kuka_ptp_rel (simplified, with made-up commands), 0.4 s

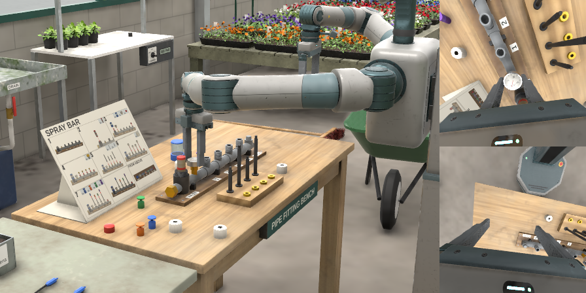R joints 106 59 -87 131 -72 97 -107, 440 -281 269, 0 0 -100, 0 100 0, 128. L joints 91 37 -98 92 90 -83 127, 654 217 99, 0 0 -100, -95 32 0, 49. Torso joints 689. Base. Camera -354 2110 842, 41 -86 -31, -90 -44 0

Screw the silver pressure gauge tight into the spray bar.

L: PTP_REL {A1 -0.18, A2 -0.01, A3 0.12, A4 -0.06, A5 -0.12, A6 -0.03, A7 -6.80}
L: GRIP(38.6)
